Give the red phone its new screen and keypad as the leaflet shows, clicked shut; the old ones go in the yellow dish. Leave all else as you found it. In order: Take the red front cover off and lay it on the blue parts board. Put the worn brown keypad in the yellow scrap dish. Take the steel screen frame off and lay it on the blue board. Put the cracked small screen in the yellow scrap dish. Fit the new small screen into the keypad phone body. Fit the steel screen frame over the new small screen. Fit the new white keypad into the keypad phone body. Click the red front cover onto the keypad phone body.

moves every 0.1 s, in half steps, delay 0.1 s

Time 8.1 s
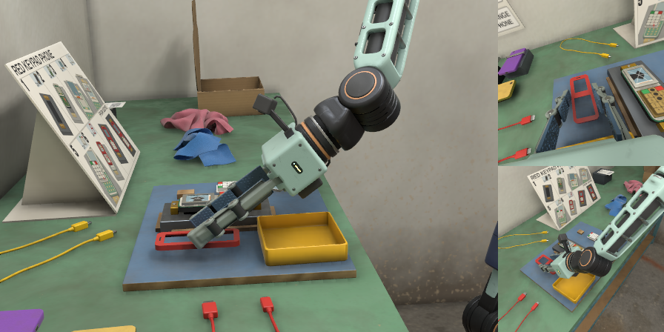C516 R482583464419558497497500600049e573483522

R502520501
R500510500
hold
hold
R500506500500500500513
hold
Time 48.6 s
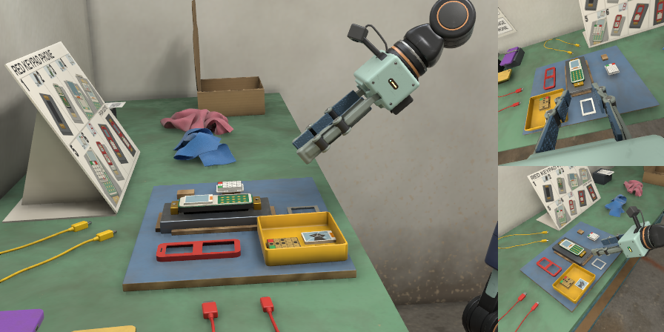C516 R522566500423563497496500600052e593442534

R500574500
R500570500
R500552500
R500532500
R502518501
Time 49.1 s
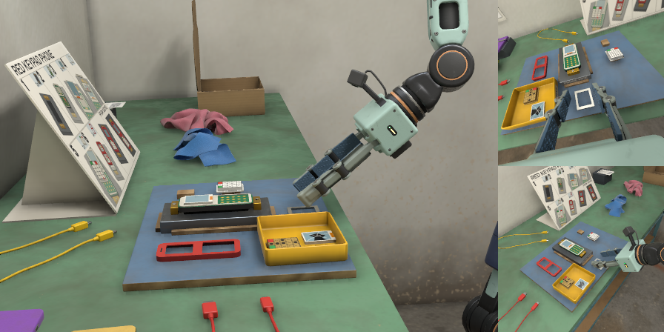C516 R522581500422563497496500600052e583455531

hold
R500500500
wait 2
R499506502
R499510502e487514511
R499512502e484518517
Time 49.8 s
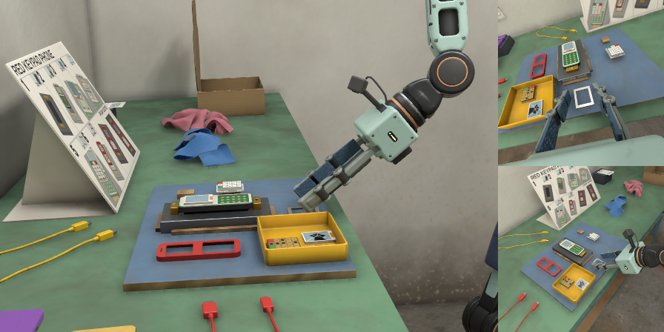C516 R522583500422563497496500600052e581457532

R500510500e487514516
R500506500
R500502500
hold
hold
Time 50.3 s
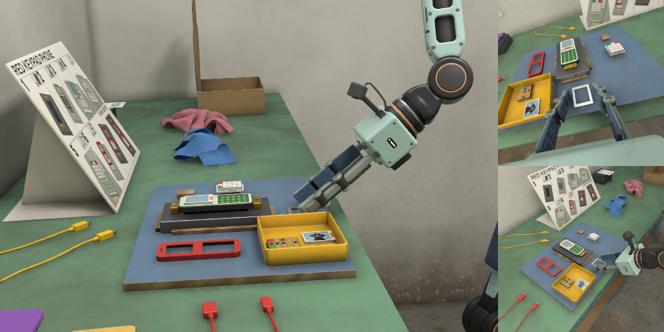C516 R522585500422563497496500600052e579459533

R500500500500500500479
hold
hold
hold
hold
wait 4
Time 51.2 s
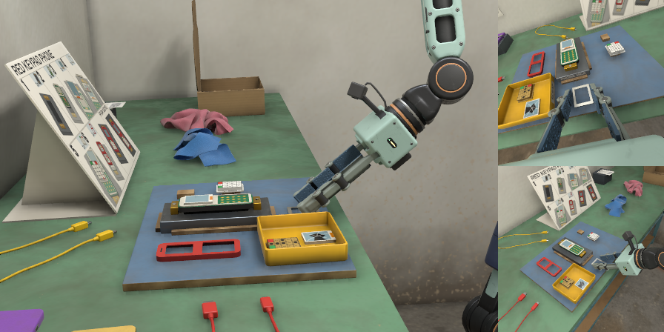C516 R522585500422563497496500600041e579459533

hold
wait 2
R500488500
R500474500
R500452500
R494438499
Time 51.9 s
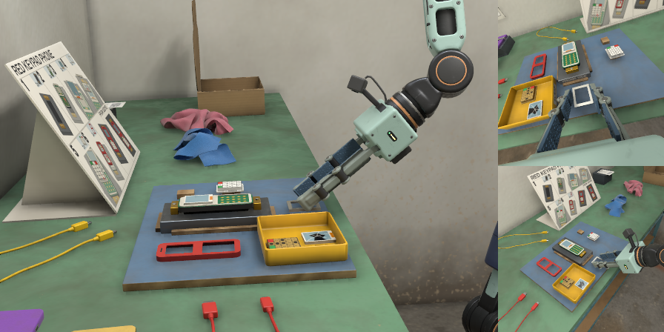C516 R522579500422563497496500600041e582454535

R471438498
R446450496
R421472492
R405492491
R399500490
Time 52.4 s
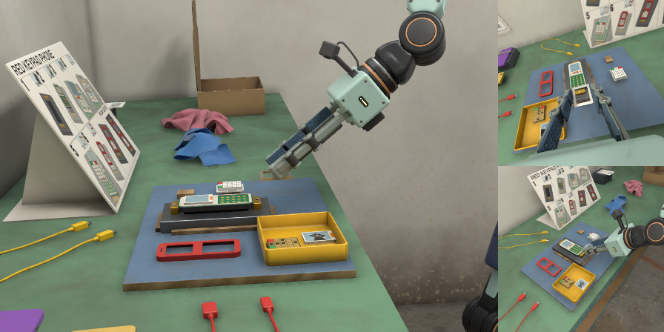C516 R506569498423563498497500600041e585449537

R399498490
R408500490
R414502491
R437514494
R465524497
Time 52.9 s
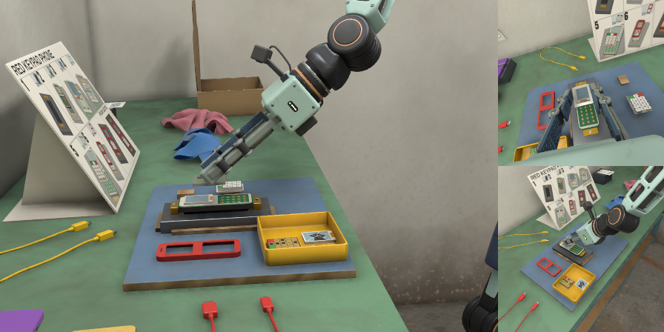C516 R482570496423564497497500600041e579458534

R488526498
R498520499
R502512501
hold
hold
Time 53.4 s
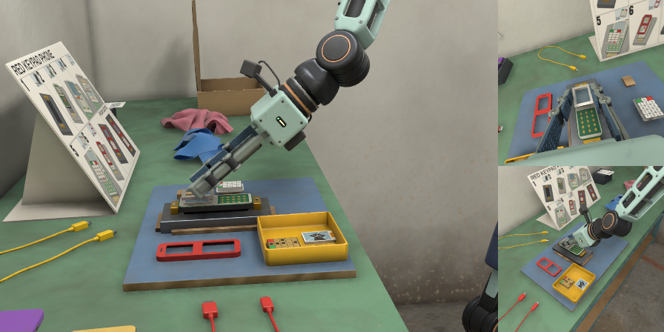C516 R480574495422563497496500600041e577462534

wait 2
R500502500
R500504500
R500506500
R500508500
hold
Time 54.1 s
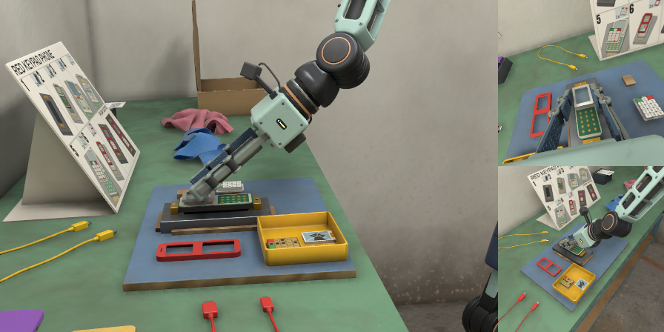C516 R481575495422563497496500600041e577463534

R500504500
R500504500
R500506500
hold
hold
R500506500
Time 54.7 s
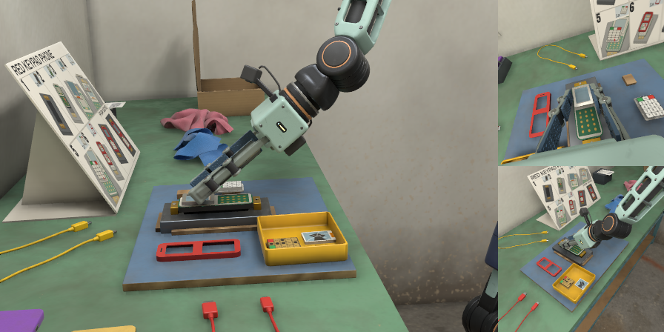C516 R480576495422563497497500600041e576464534

R500508500
R500512500
R500516500
hold
R500518500
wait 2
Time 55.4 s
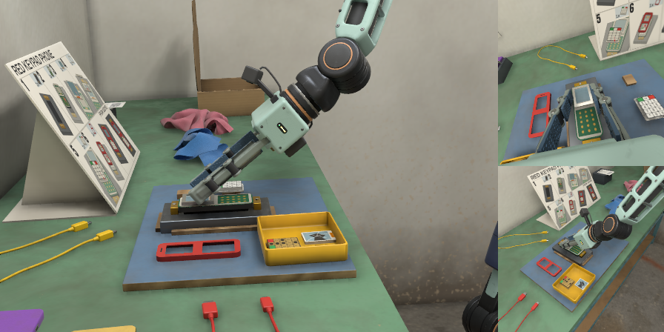C516 R480576495422562497497500600041e576465534

R500512500
R500508500
R500502500
R500498500
R500496500
hold
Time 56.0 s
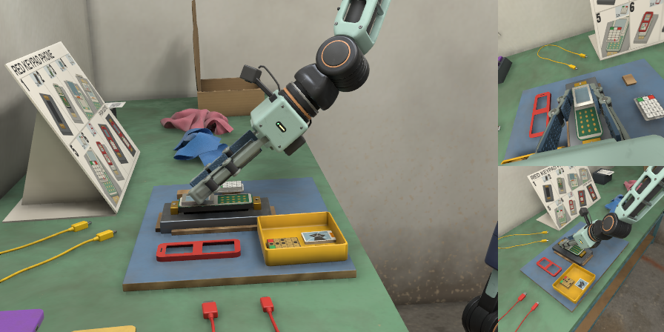C516 R480576495423563497496500600041e577464534

hold
R500500500
hold
R500498500
hold
R500496500
R500496500
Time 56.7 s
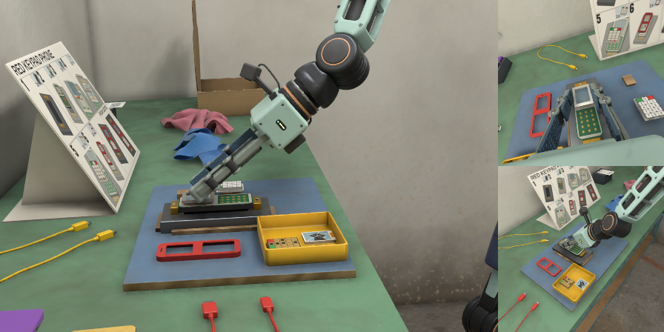C516 R480575495422563497496500600041e577463534

hold
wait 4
R500502500
R500504500
R500504500
R500504500
